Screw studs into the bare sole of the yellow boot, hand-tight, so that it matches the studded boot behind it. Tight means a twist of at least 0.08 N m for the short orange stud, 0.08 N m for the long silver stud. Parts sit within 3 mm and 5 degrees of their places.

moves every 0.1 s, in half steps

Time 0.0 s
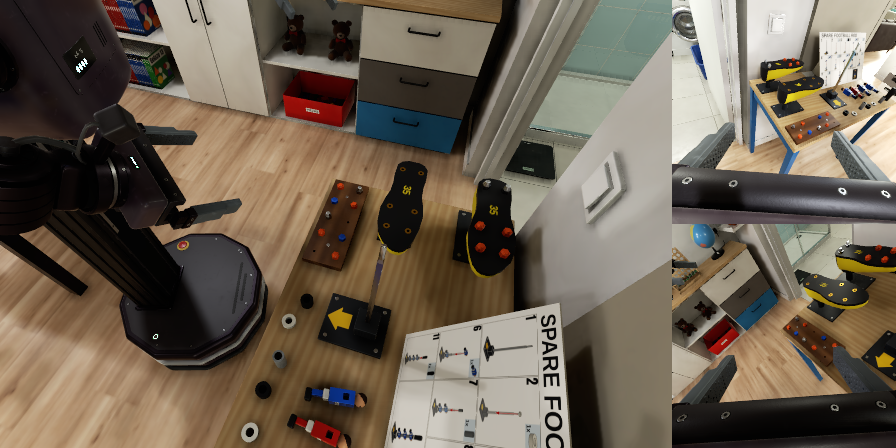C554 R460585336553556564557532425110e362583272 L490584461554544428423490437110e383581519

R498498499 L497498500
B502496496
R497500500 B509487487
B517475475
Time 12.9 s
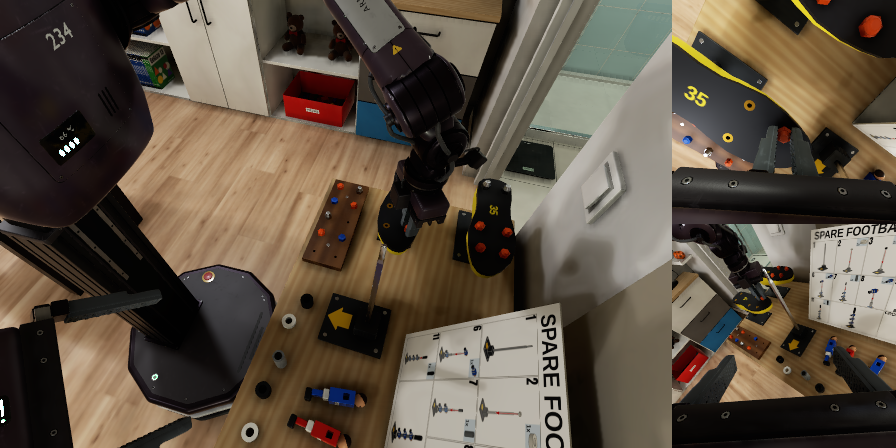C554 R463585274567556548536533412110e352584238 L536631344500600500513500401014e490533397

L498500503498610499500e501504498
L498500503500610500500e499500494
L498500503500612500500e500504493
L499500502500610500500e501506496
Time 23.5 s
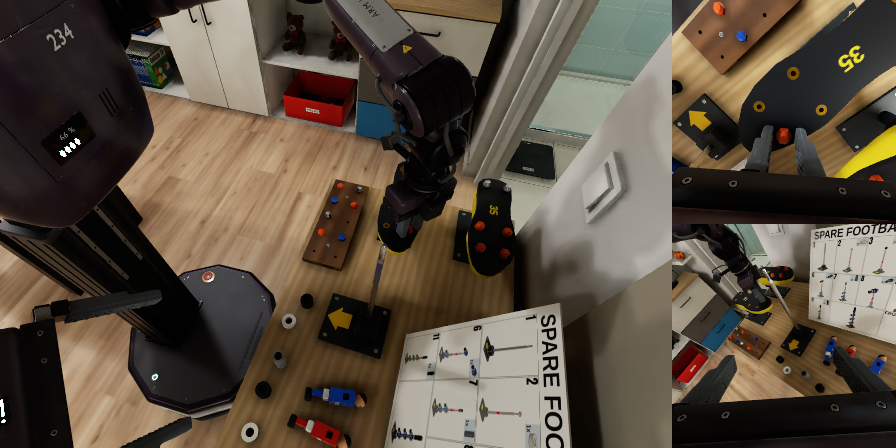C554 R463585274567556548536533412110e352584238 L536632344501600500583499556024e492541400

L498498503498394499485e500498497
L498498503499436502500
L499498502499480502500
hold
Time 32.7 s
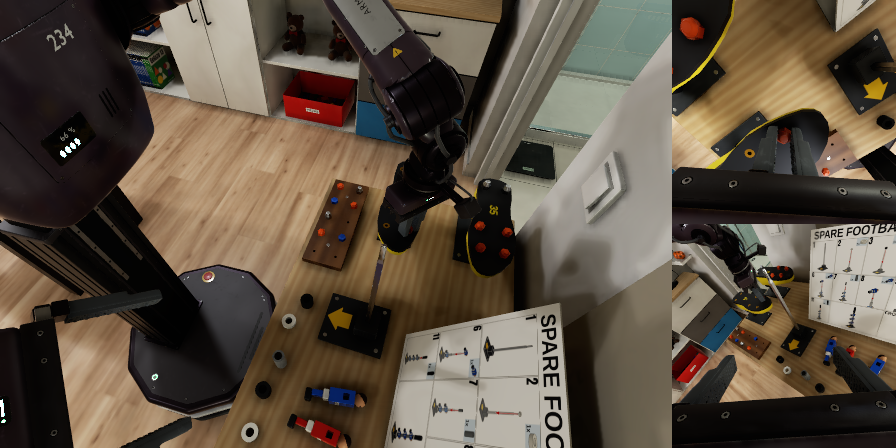C554 R463585274567556548536533412110e352584238 L536632344500600500408500460014e490534397

L498498503500612500500e501504496
L498498503500612500500e500502497
L498498503500614500500e500502493
L498498503500614500500
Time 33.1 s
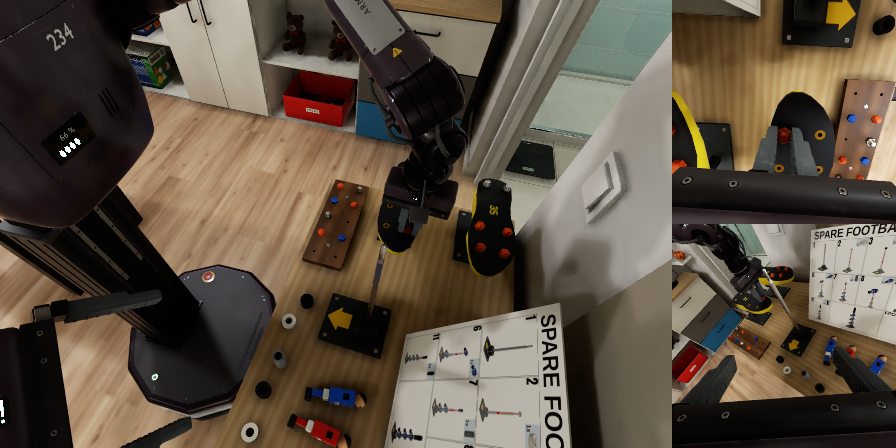C554 R463585274567556548536533412110e352584238 L536632344500600500410500544014e490534397

L498498503500612500500
L498498503500604500510
L498498503500564500500
L498498503500522500500
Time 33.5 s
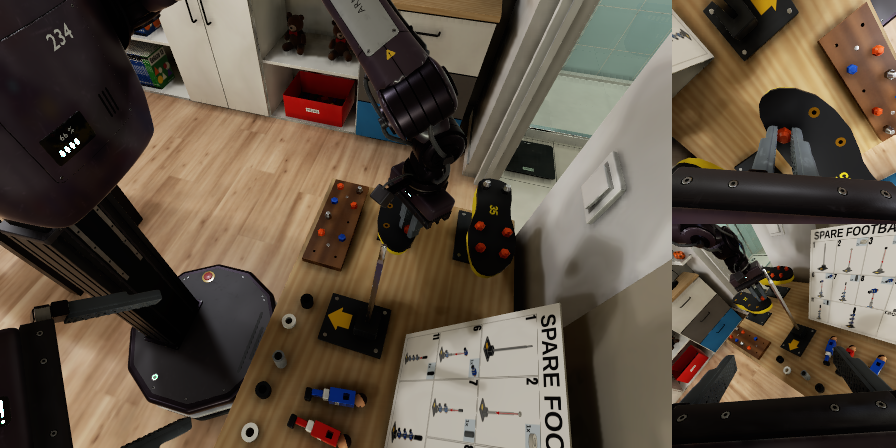C554 R463585274567556548536533412110e352584238 L536632344500600500452500588022e488529395

hold
hold
hold
L499498502500454500500
L499498502500408500500
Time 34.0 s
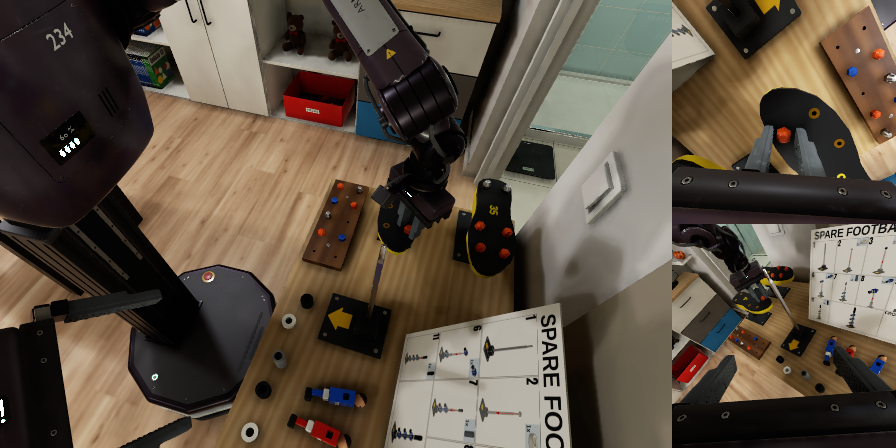C554 R463585274567556548536533412110e352584238 L536632344500600500440500580024e489530396

L499500502500392500500
L499498502500392500500
L498498503500392500500
L498500503500392500500
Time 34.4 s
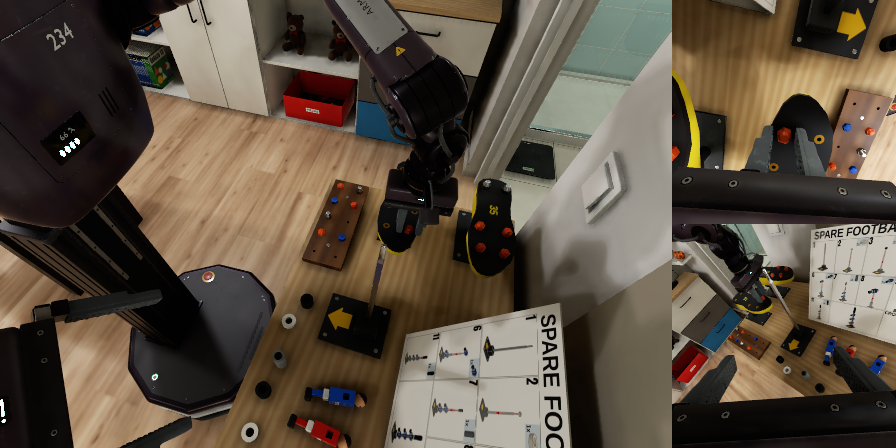C554 R463585274567556548536533412110e352584238 L536632344500600500400500509024e491536398

L498500503500392500500
L498498503498392499500
L498498503498392499500e503512500
L498500503500392500500e500504493
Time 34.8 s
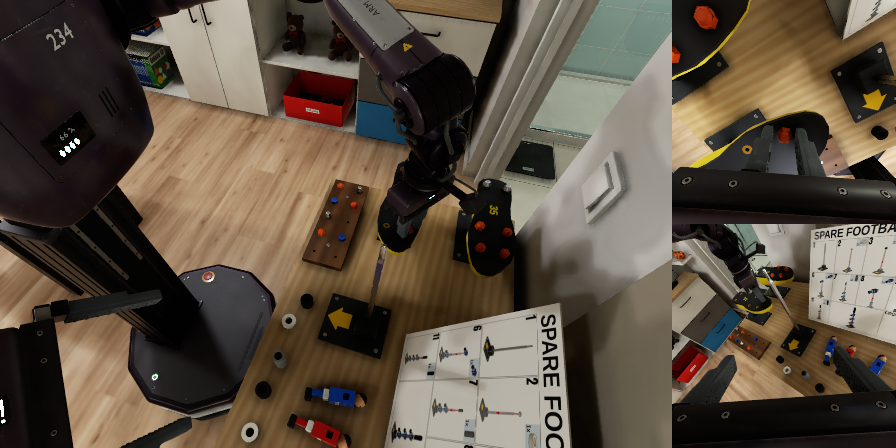C554 R463585274567556548536533412110e352584238 L536632344500600500426500433024e492541400

L499498502500392500500e500502490
L497498500500392500500e500504493
L499498502500390500500e500502493
L498500503500390500500e499498494
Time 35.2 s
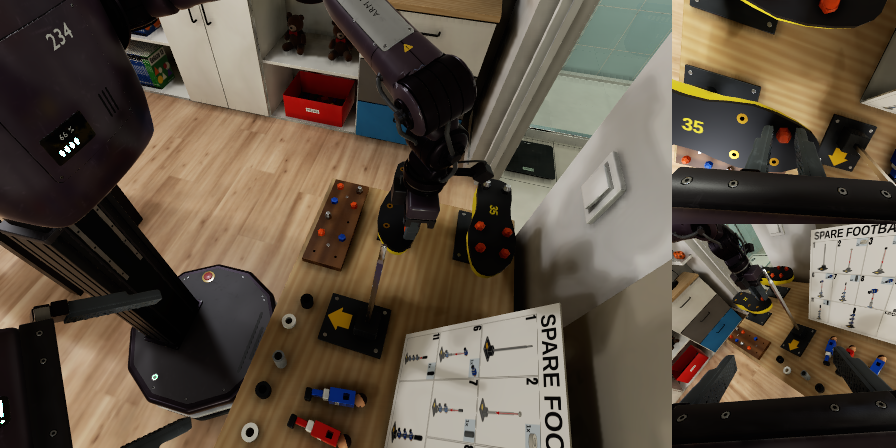C554 R463585274567556548536533412110e352584238 L537632344500600500501500400024e492541400

L498498503500392500500e499500494
L499498502500392500500e501508496
L499498502500392500500e501506496
L498500503500392500500e500502493
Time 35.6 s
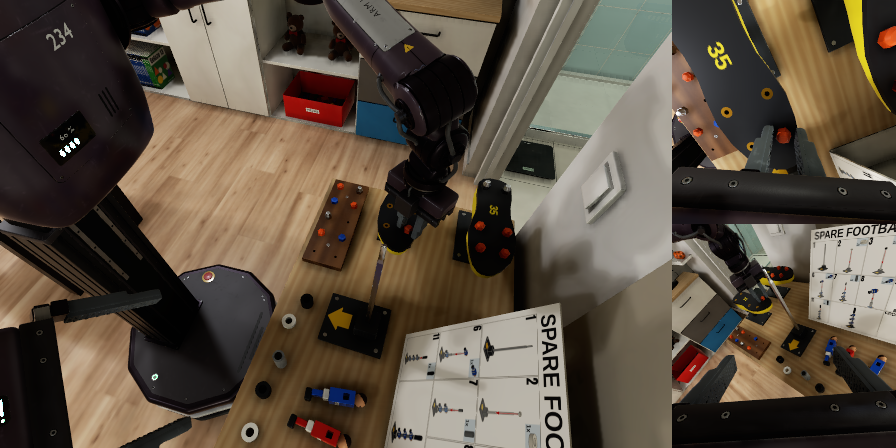C554 R463585274567556548536532412110e352584238 L537632344500600500575500434024e492541400

L498498503500392500500e499498494
L496498502500400500484e499496494
L497498500500438500500
L499500502500478500500
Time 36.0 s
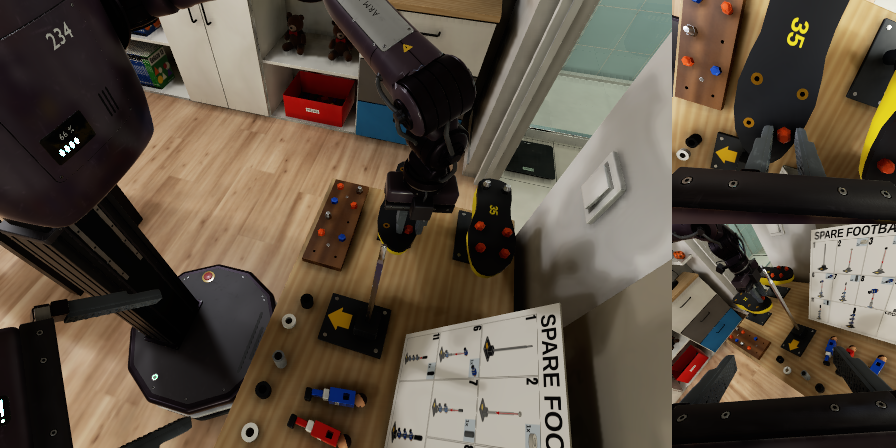C554 R463585274567556548536532412110e352583238 L536632344500600500600500496024e492541400

L498500503
hold
hold
L498498503498508499500
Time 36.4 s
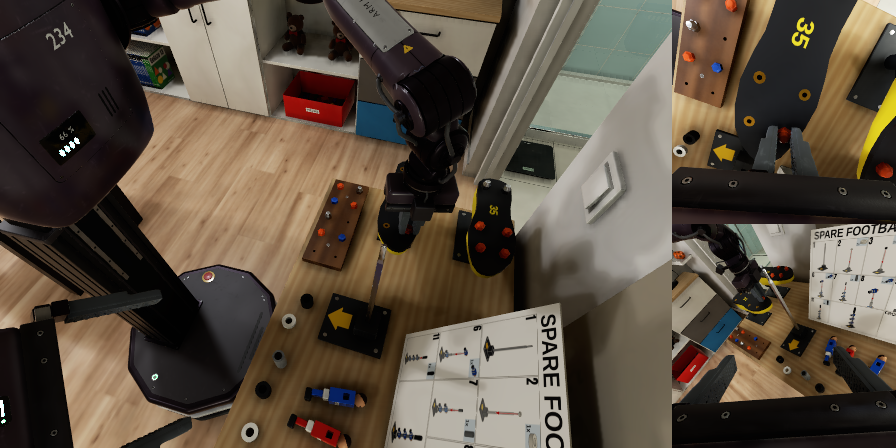C554 R463585274567556548536533412110e352584238 L536632344500600500600500497015e492541400

L498498503498546499500
L499498502500588500500e494476484
L499498502500604500500
L499498502501606498500
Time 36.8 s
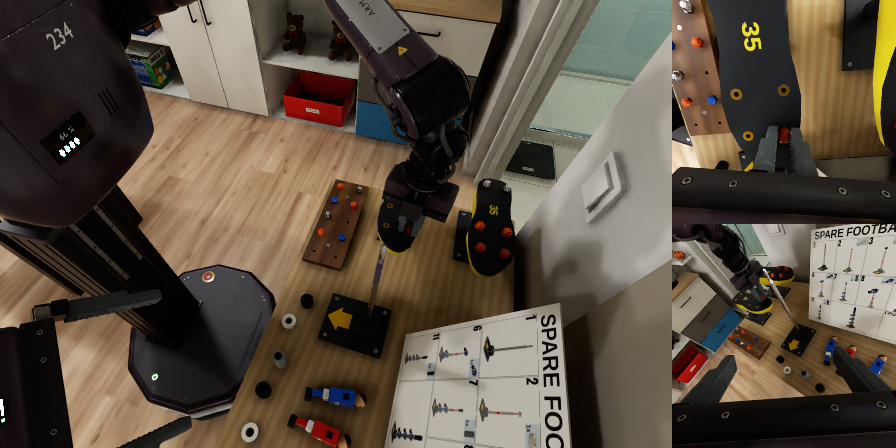C554 R462585274567556548536533412110e352584238 L536632344500600500583500445014e491537398

L500498503501608498500
L500498503498608499500e497492493
L500498503498606499500e500502500
L500498503500606500500e501506498
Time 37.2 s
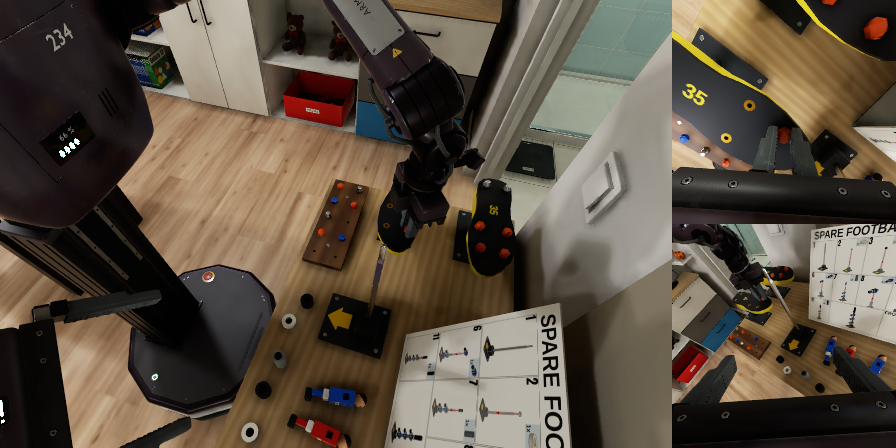C554 R462585274567556548536533412110e352584238 L536632344500600500516500401014e490534397

L500498503500608500500e501506498
L500498503498608499500e501502496
L499498502498606499500e500500497
L499498502500606500500e500504500
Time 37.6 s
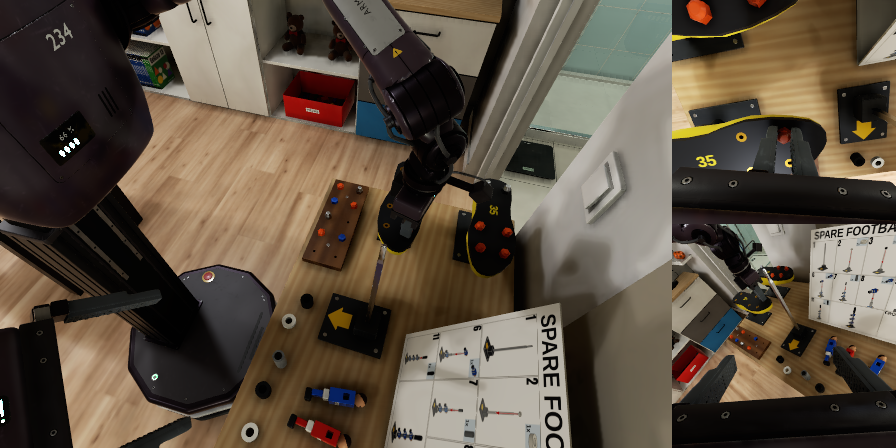C554 R462585274567556548536533412110e352584238 L536632344500600500438500422014e490534397

L499498502500608500500e501506498
L499498502500606500500e500502497
L499498502500606500500e499500494
L499498502500608500500e500502497
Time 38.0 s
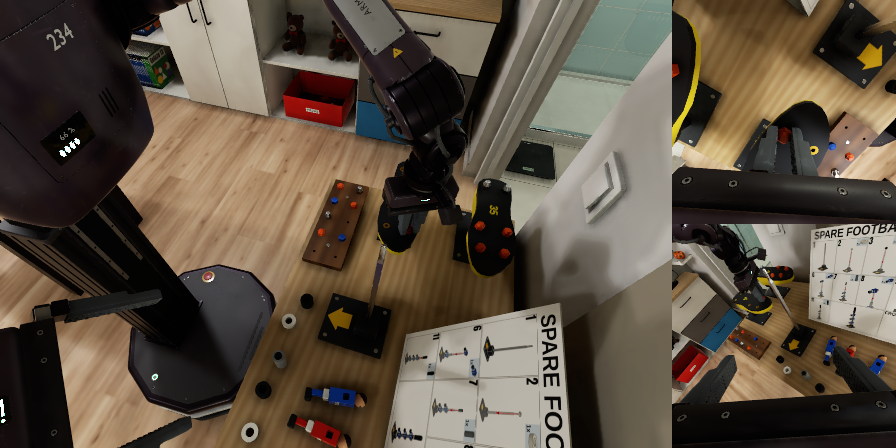C554 R463585274567556548536533412110e352584238 L536632344500600500400500493014e490534397

L499498502500608500500
L499498502500606500500
L499498502500590500500
L499498502500572500500
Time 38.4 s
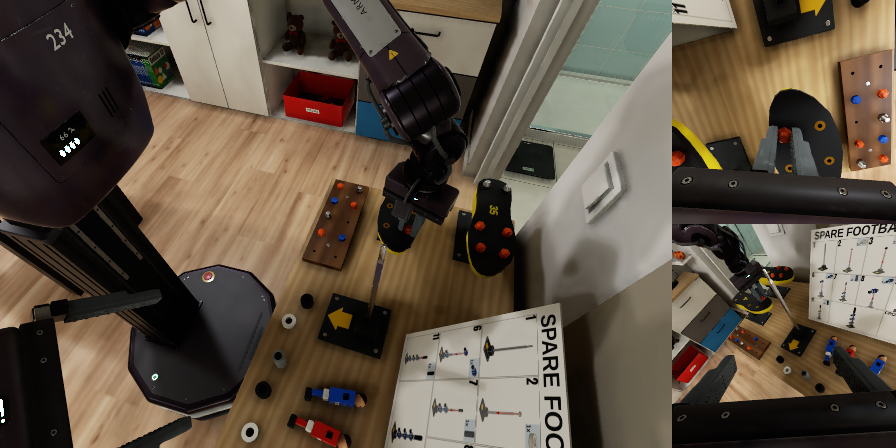C554 R463585274567556548536533412110e352584238 L536632344500600500424500565014e489531395

L499498502500558500500
L499498502500544500500
L499498502498526499500
hold
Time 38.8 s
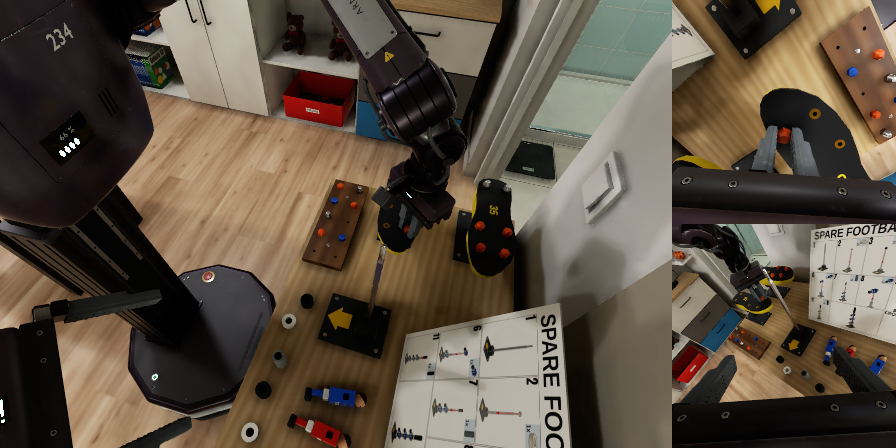C554 R463585274567556548536533412110e352584238 L536632344500600500449500586016e488529394

hold
L500498503500500500510
L500498503500500500509
hold
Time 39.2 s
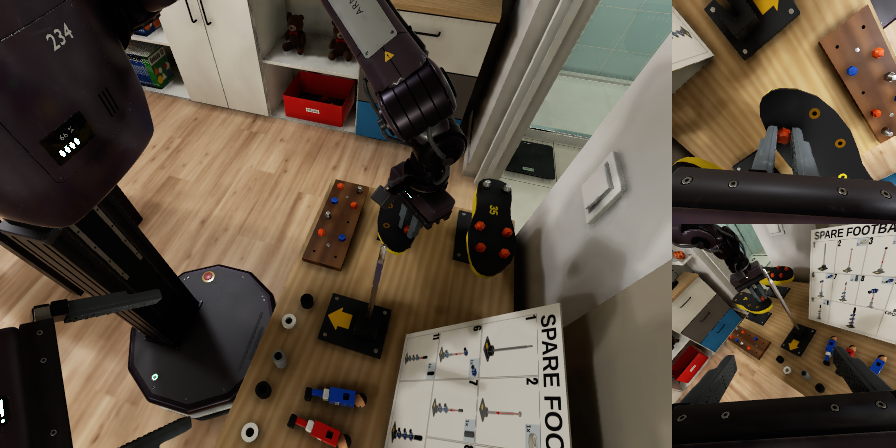C554 R462585274567556548536533412110e352584238 L536632344500600500449500586015e488529394

hold
hold
hold
L496496502498496499500
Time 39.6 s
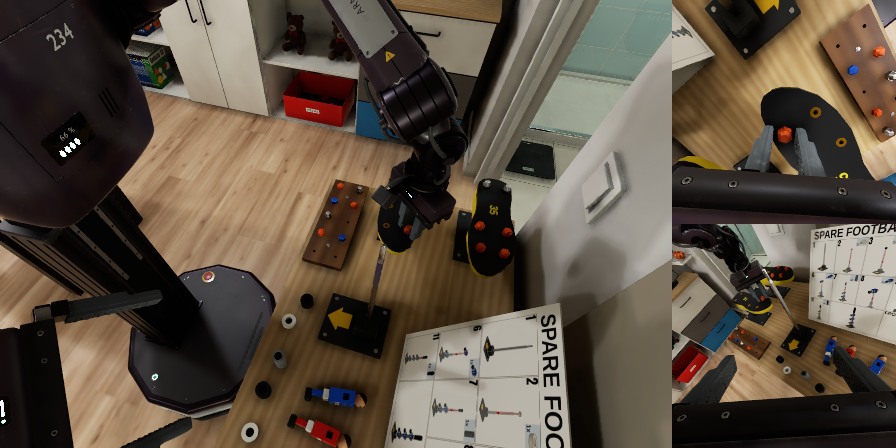C554 R463585274567556548536533412110e352584238 L537632344500600500449500586024e488529394

L495486504495474494500
L493476507491450489500
L479466512486424485500
L459458520480402483500
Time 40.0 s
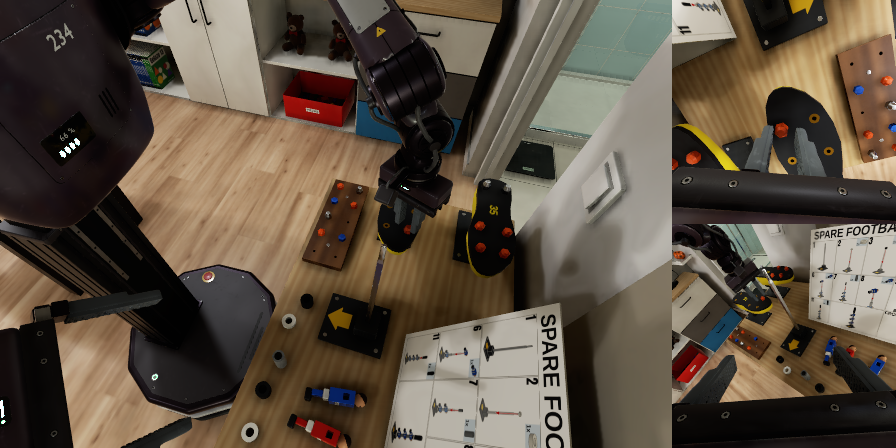C554 R463585274567556548536533412110e352584238 L535628345509599495422510562024e488527405

L434464532473396486500
L414478540469396488500
L406490544467396494500
L403500545467396502500
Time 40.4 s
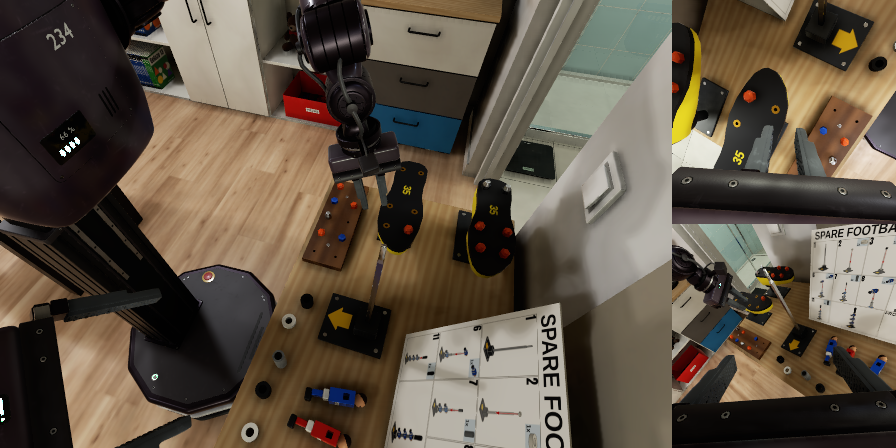C554 R462585274567556548536532412110e352584238 L517622353526596487404523483024e484529430

L404510543467398509500e480522560
L408524541470398515500e486522541
L423550537475398522500e499532519
L443574526479398527500
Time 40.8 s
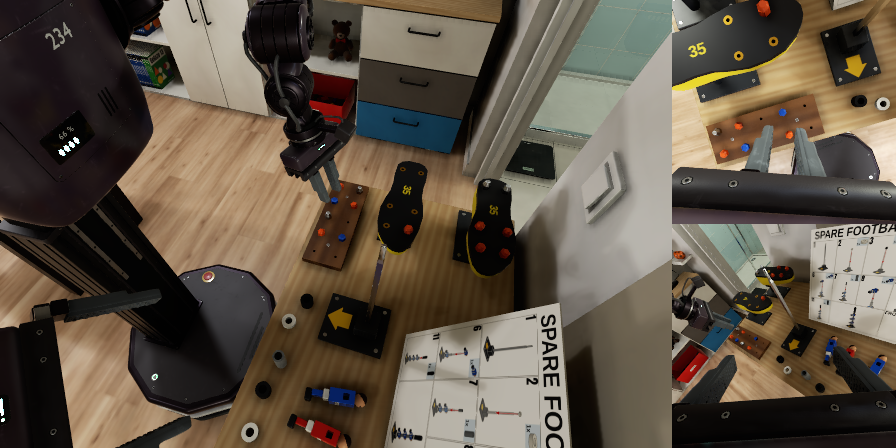C554 R462585274567556548536533412110e352584238 L498628362527595486445504417024e481535440

L468592514484396530500
L488596506488396531500
L495586504494396530500e524550463
L496570502499398529500
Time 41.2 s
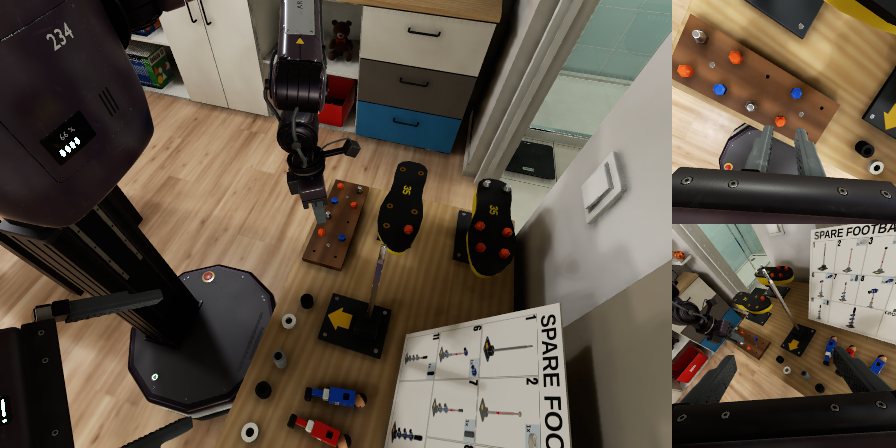C554 R463585274567556548536533412110e352583238 L494648364512599494523491403024e486547434

L497548500504414522500
L497530500506436516500
L499512502503466509500
hold
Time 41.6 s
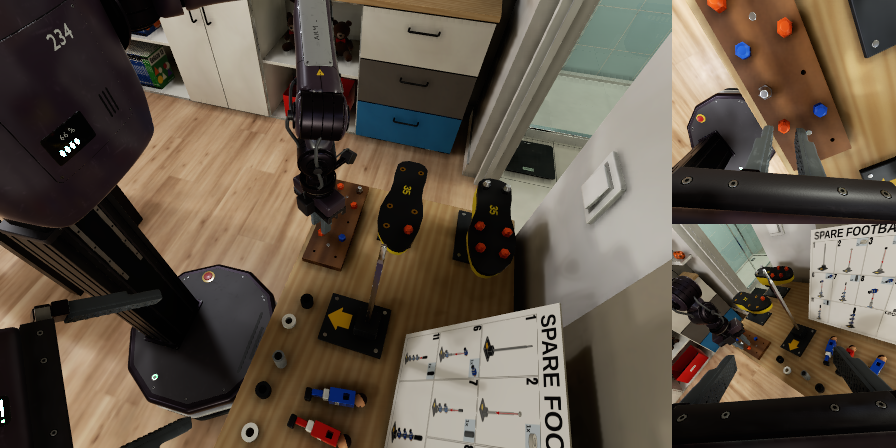C554 R463585274567556548536533412110e352584238 L494656364500600500567500426024e488554429

hold
L499500502
hold
L499508502
L499516502
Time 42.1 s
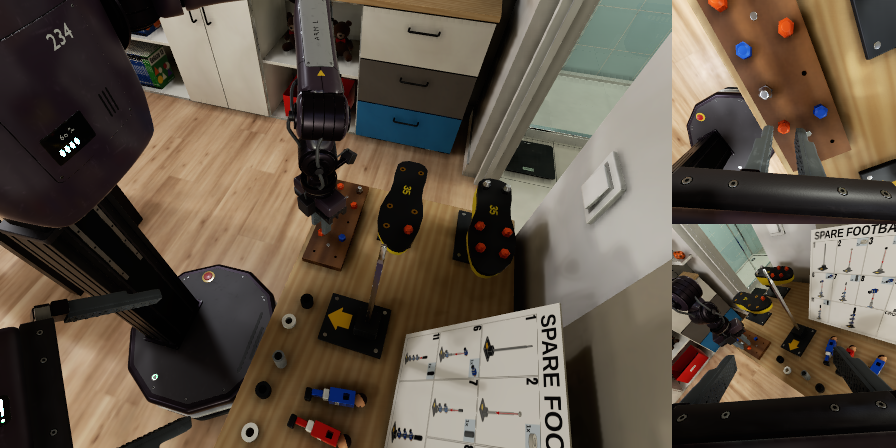C554 R463585274567556548536533412110e352584238 L494657364500600500567500426024e488554429

L496522502
L498522503
L499516502
L499512502
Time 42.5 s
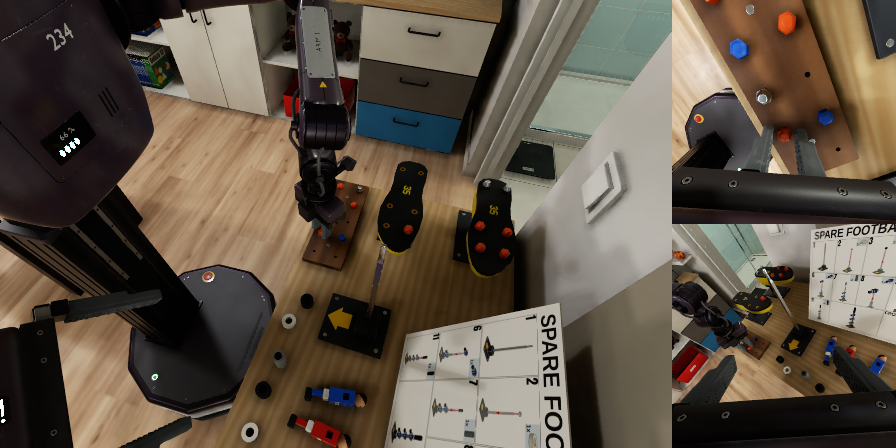C554 R463585274567556548536533412110e352584238 L494662364500600500567500425024e488557428

hold
L499500502
L499498502498500499485
hold
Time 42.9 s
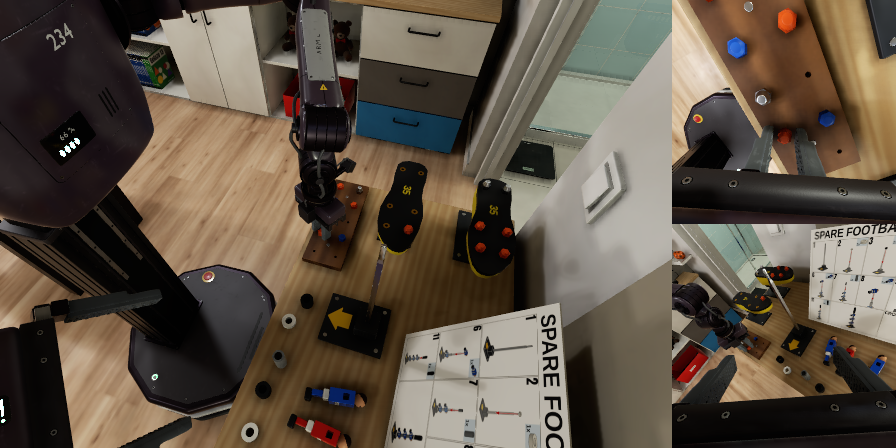C554 R463585274567556548536533412110e352584238 L494663364500600500567500426024e488557428

hold
hold
hold
hold
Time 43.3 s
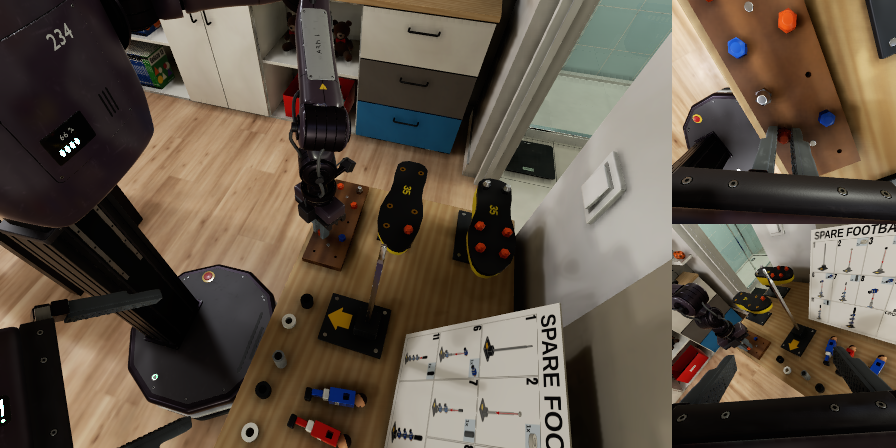C554 R463585274567556548536533412110e352584238 L494662364500600500567499426014e488557428

hold
L499498502500500500494
hold
hold
L499500502
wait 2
L499490502496484495500
L497476500492466487500
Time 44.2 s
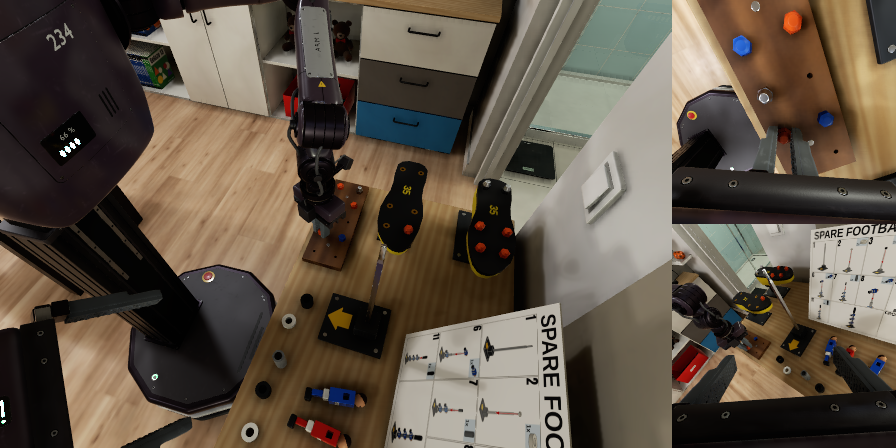C554 R463585274567556548536533412110e352584238 L494661364503600498573496432014e488557430

L496460502487452484500e486488534
L498444503483440483500e482484543
L499426502480434483500e481482545
L500414503478434487500e481474541
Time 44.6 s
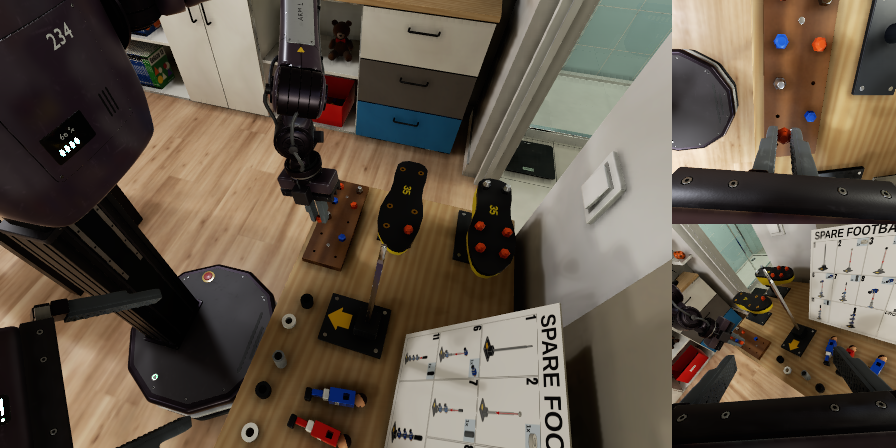C554 R462585274567556548536533412110e352584238 L493647364519598489594478473014e484554439

L503408500477436491500e485472531
L511406495478436497500e489466516
L526414487481434503500e500464497
L545426478483436507500e508454479
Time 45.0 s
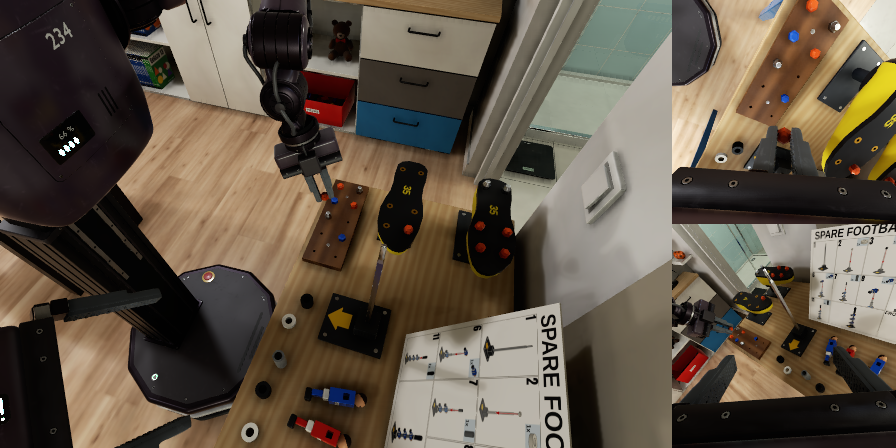C554 R462585274567556548536532412110e352583238 L498627361527595486594477525014e481546443

L563448469485436514500e515446457
L577470463489436519500e523462443
L582488459494436523500e530480426
L578498462497434525500e528476410
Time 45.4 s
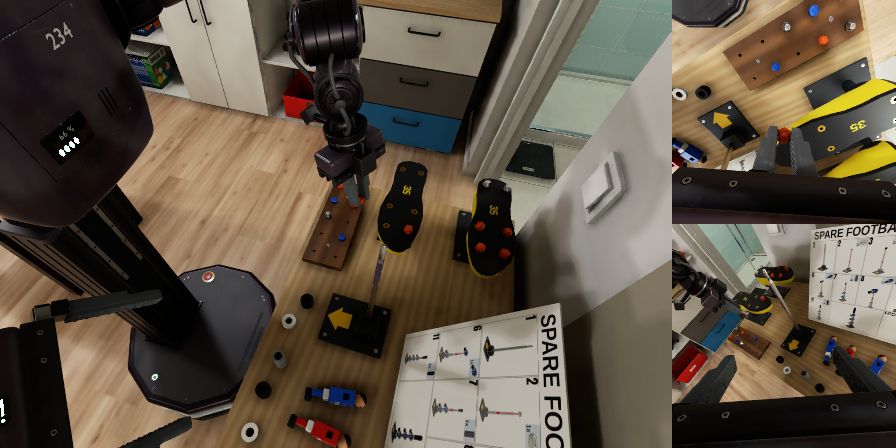C554 R463585274567556548536532412110e352583238 L515622353517598491572493569014e486538431

L566504468502434526500e522472406
L554506474503436524500e515478408
L535510485503446519500e510490426
L518508495505460513500e507502449
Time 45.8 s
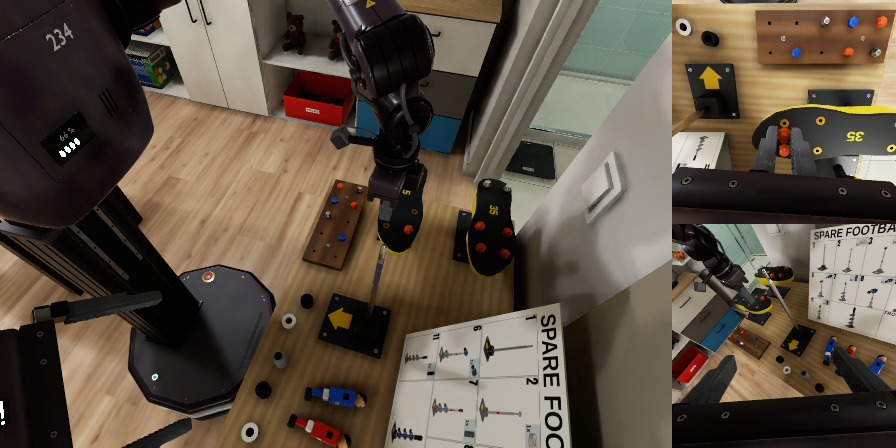C554 R463585274567556548536533412110e352584238 L526624347502600499535500594014e490533412

L506506502503480507500
hold
L498500503500500500500
hold
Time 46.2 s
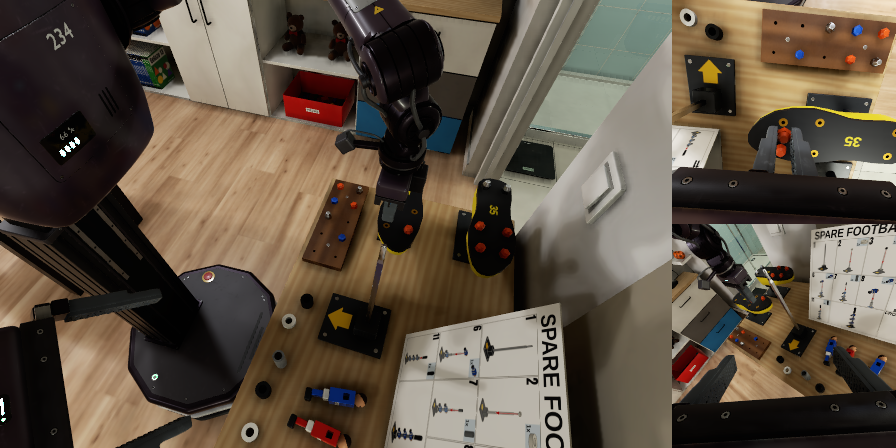C554 R463585274567556548536532412110e352584238 L526624348500600500530500595014e490534409

L497500500
L497508500
L498516503
L498520503
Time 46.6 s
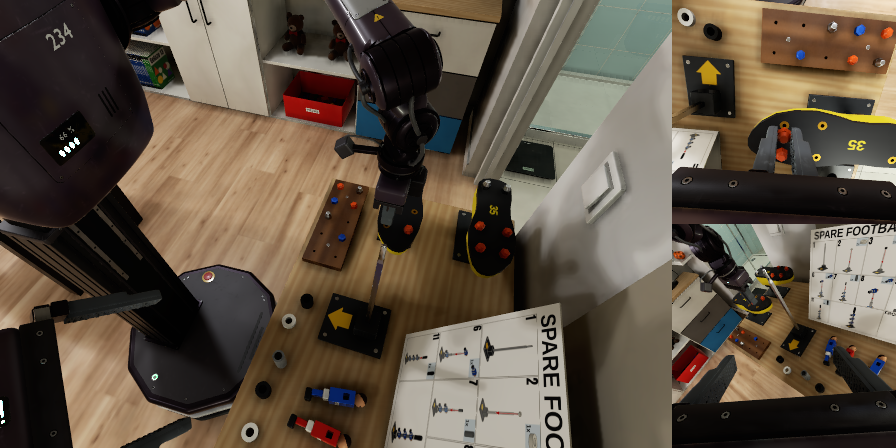C554 R463585274567556548536533412110e352584238 L526627347500600500530500595014e490535409

L498520503
L498518503
L498514503
L499510502
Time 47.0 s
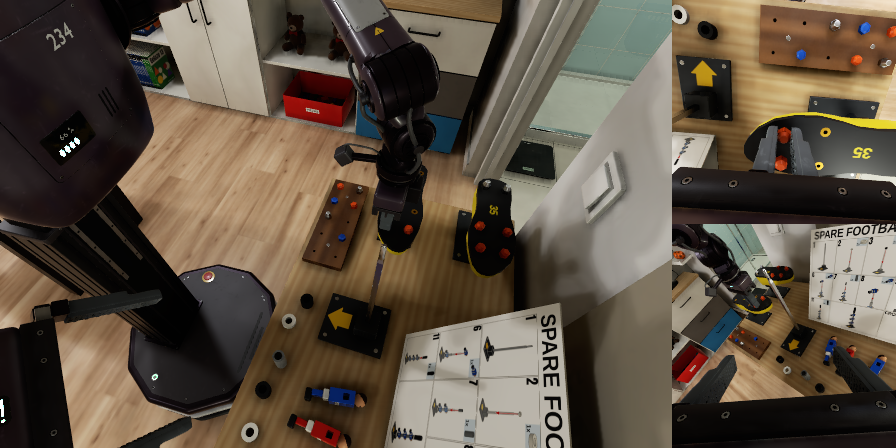C554 R463585274567556548536533412110e352584238 L526631347500600500530500595014e491537409

L499508502500508500500
L498504503500548500500
L499502502500590500500e495478489
L499502502500610500500
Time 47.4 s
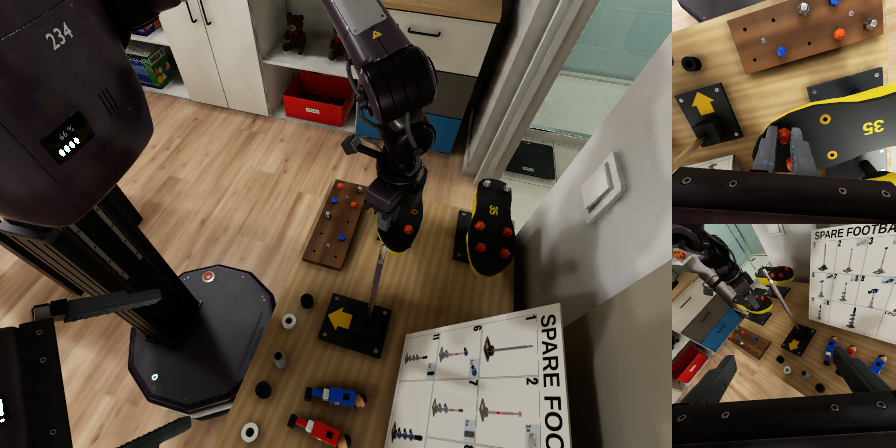C554 R462585274567556548536532412110e352584238 L526631348500600500570500571014e490535407

L499502502500614500500
L499502502500612500500
L499502502500612500500
L499502502500614500500e497492493
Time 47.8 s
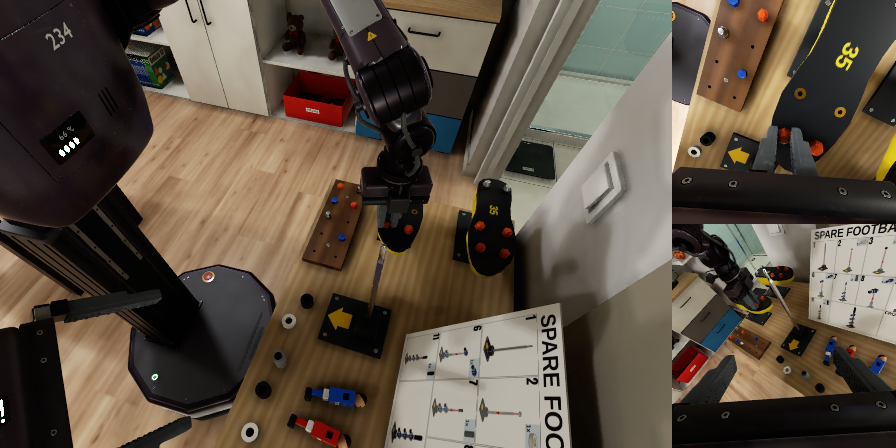C554 R462585274567556548536533412110e352584238 L526632348500600500600500493014e489530405

L499502502500614500500e500500497
L499502502500612500500e501504498
L499502502498612499500e501504498
L499502502498614499500e501502498
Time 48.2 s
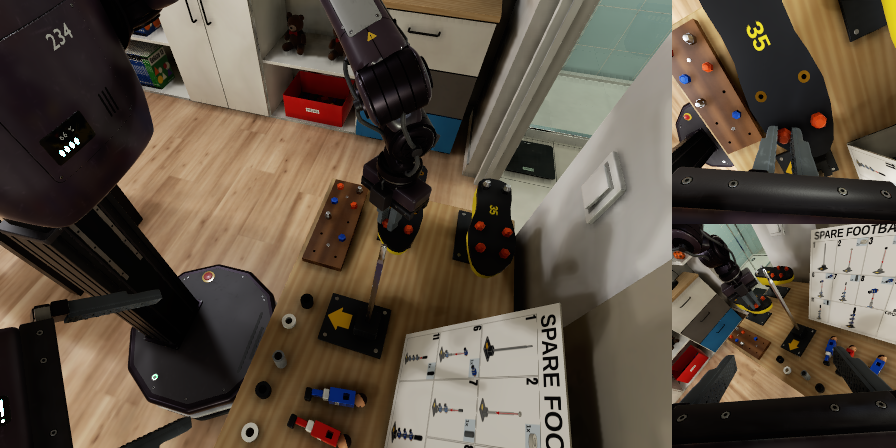C554 R462585274567556548536533412110e352584238 L526632348500600500559500419014e489530405

L499502502500614500500e501504496
L499500502500614500500e502506497
L499500502500614500500
L499500502500612500500e501502496
